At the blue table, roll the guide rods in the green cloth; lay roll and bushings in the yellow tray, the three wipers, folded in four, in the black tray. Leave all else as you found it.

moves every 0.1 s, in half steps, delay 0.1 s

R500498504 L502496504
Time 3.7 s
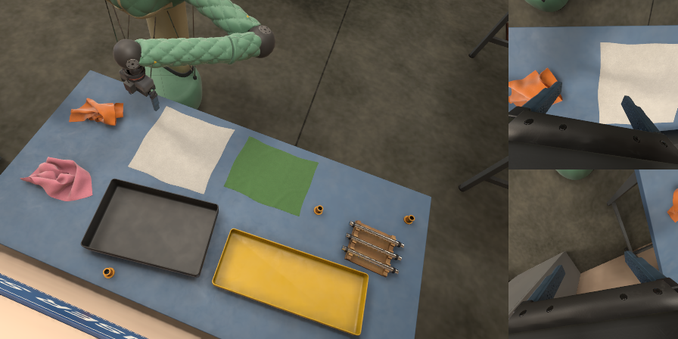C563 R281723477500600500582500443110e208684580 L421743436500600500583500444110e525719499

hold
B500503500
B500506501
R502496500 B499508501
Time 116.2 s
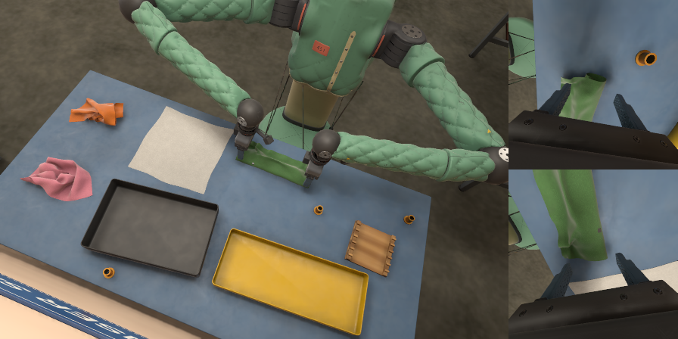C563 R514760401500600500464500407080e423678484 L574760376500600499464500407080e698694362

R504502502 L500502502
R504508500e504502486 L500508502
R502518500 L502518500
R500526500500502502500 L502526500
R500532502 L502532502502502502500
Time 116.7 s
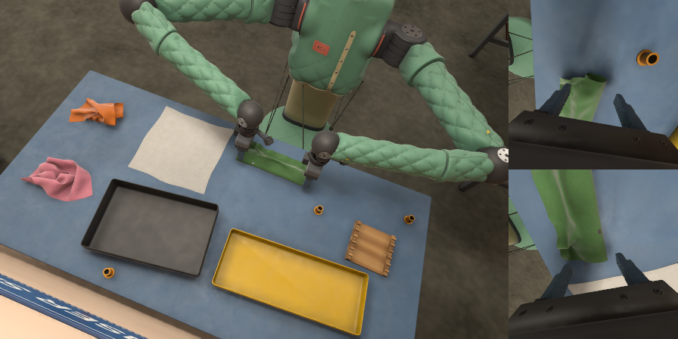C563 R515762401500600500464500407080e423679483 L574762376500600499464500407080e698695362

R502532502 L500532502
R502530502 L502530500
R502526500 L502526502
R502522500 L502522502
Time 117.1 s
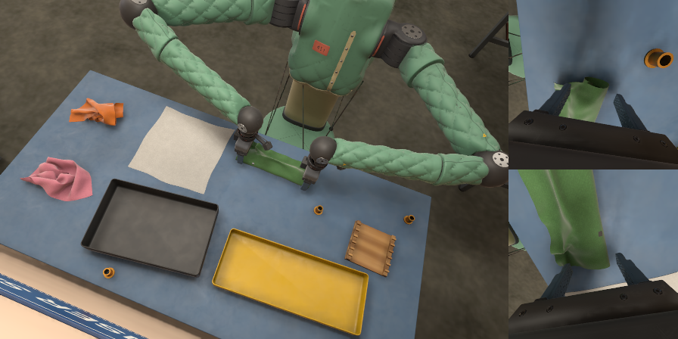C563 R515769401499600501463500407080e423682481 L573769376500600500463500407080e698700362

R502516502498500500500 L500516502
R502508502e502506492 L500508500
R502504502e504504490 L500504502
Re504504490 L502500502
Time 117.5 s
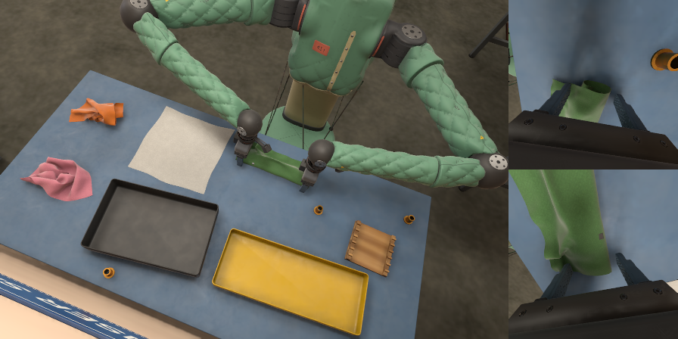C563 R515774401499600500463500407080e423684481 L573774376500600500463500407080e698702362

hold
L502498500
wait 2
R500498502
R500500502 L502500502
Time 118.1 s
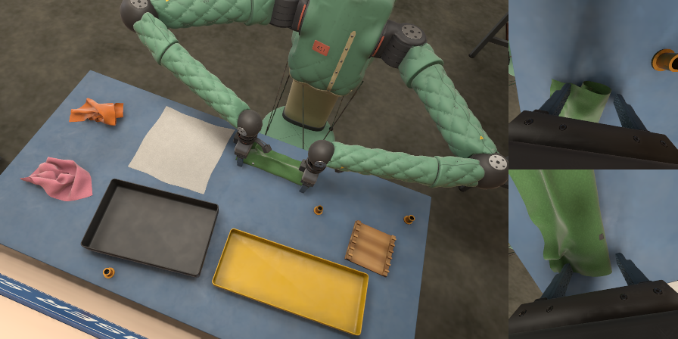C563 R515774401499600500463500407080e423684481 L573774376500600500463500407080e698702362

R502502502 L502502502
R502502500 L500502502
R502502500
L502500500
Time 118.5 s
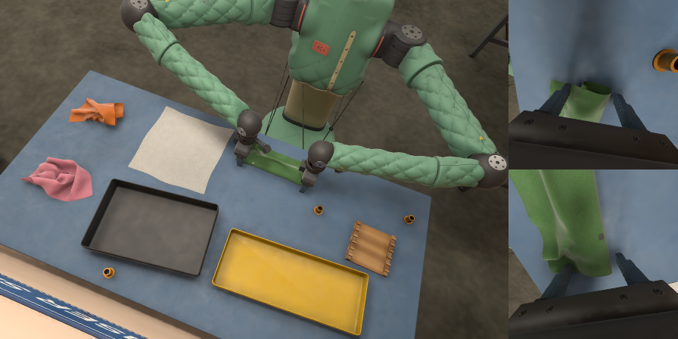C563 R514775401499600500463500407080e423684481 L573775376500600500463500407080e698703362

hold
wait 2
R502500502500500500497 L502500502498500500497
hold
R502500500498500500500
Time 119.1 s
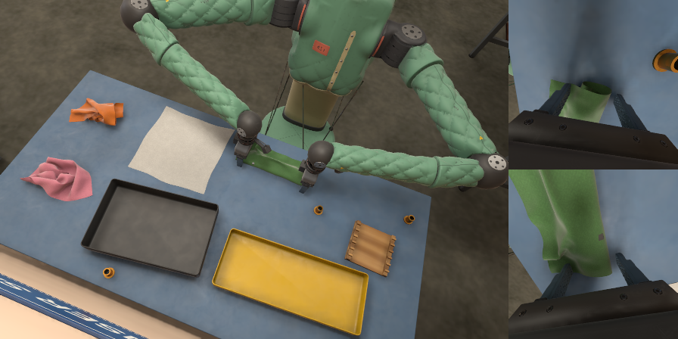C563 R515775401500600501463500407080e423684480 L573775376500600501463500407080e698703362

R502500500498500500497 L500500502500500502497
hold
R500500500498500500497 L502500500498500500497
L502500500498500500500
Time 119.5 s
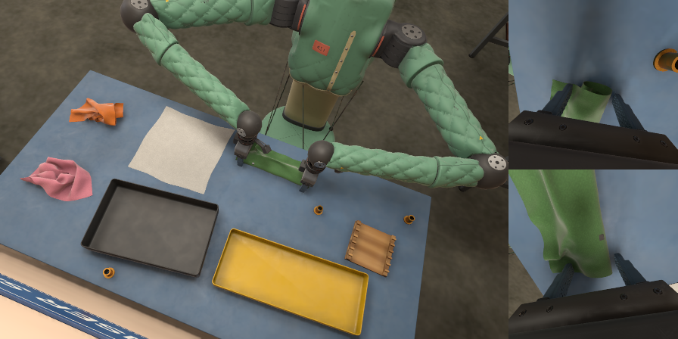C563 R515775401500600500463500407075e423685480 L573775376500600501463501407074e698703362

R500500502500500502497 L502500500500500500497
R502500502500500502500
R502500500498500500497 L502500500498500502497
R502500502498500500500
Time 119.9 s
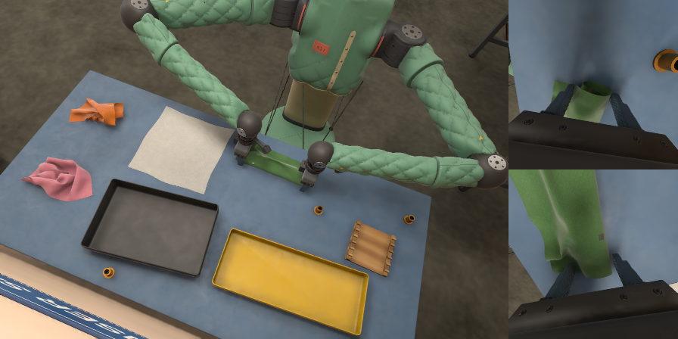C563 R515775401500600501463500407069e423684480 L573775376500600501463501407068e698703362

R500500502500500500497 L500500502498500500497
hold
R502500500498500502497 L500500502500500500497
R502500500 L502500502
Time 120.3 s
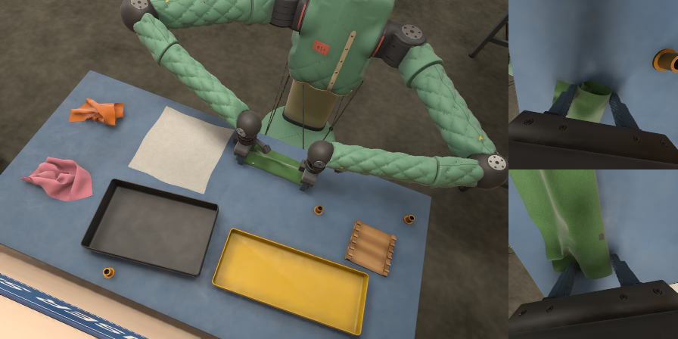C563 R515775401500600501463501407064e423685481 L573775376500600500463500407063e697703362

R502500500498500500497 L502500500498500502497
hold
R500502502500500500497 L502500502500500500497
hold
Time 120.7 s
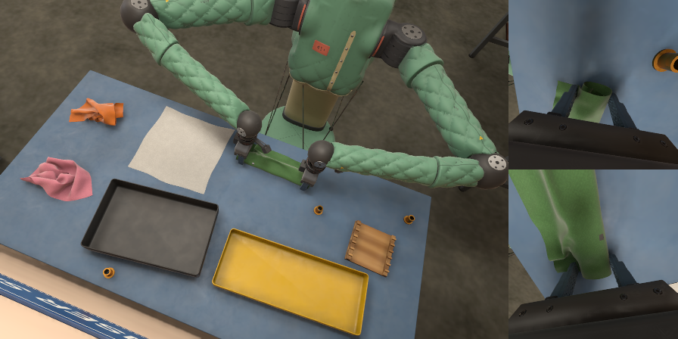C563 R515775401500600500463500407058e423685481 L573775376500600500463500407057e698703362

R502500500500500500497 L500500500500500500497
hold
R500502502498500502497 L502500502498500502497
L502502502
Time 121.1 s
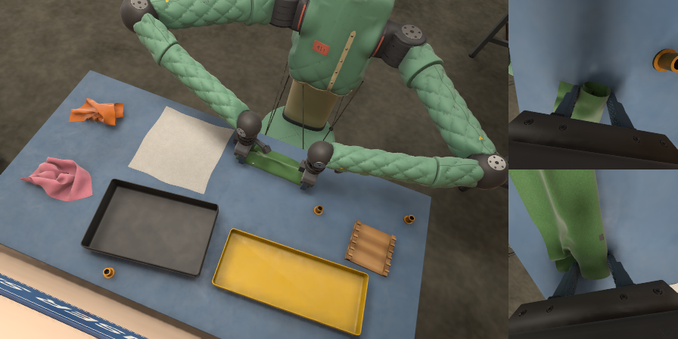C563 R515775401500600501463501407052e423685480 L573775376500600501463501407051e697703362

R502500502498500500497 L502502502498500500497
hold
R500502500500500500497 L500500500500500500497
hold
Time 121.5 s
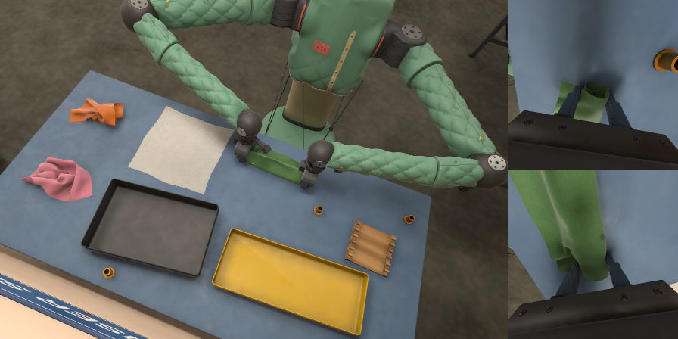C563 R515775401500600500463500407046e423685481 L573775376500600500463500407045e697703362

R502500500500500502497 L502500500500500502497
hold
R502500502498500500497 L502500502498500500497
R500502502
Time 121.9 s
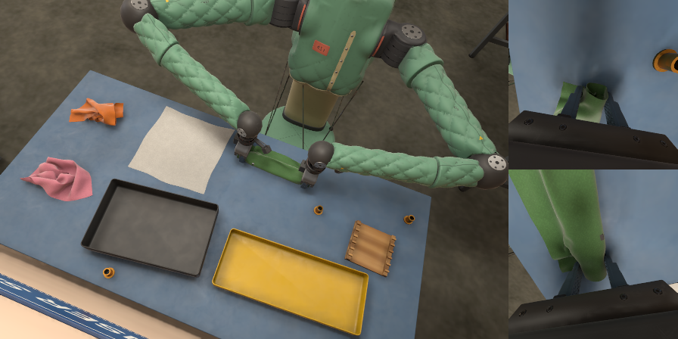C563 R515775401500600501463501407041e424685480 L573775376500600501463501407039e698703362

R500502502498500500497 L500502502498500500497
hold
R502500500500500500497 L502500500500500500497
hold
